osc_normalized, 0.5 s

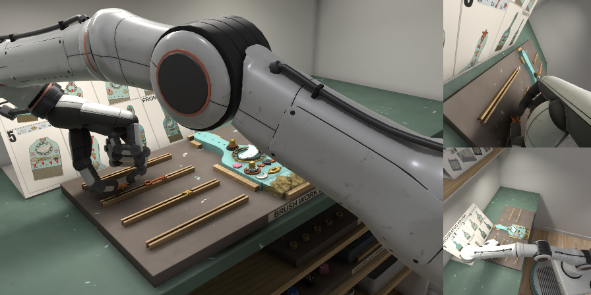R 659 -171 835, -41 14 -90, -33 -94 1, 6, tips 24 47 154, 25 86 157, 9 63 91, -14 60 81, -31 59 73. Base. Camera 183 320 1205, 44 -80 -41, -89 -46 -4

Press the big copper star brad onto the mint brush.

[-0.014, -0.149, 0.113, -0.024, -0.081, 0.042, 1.00, 0.000, 0.000, 0.000, 0.000, 0.000, 0.000, 0.000, 0.000, 0.000, 0.002, 0.004, -0.006, 0.000, 0.000, 0.000, 0.000, 0.000, 0.000]
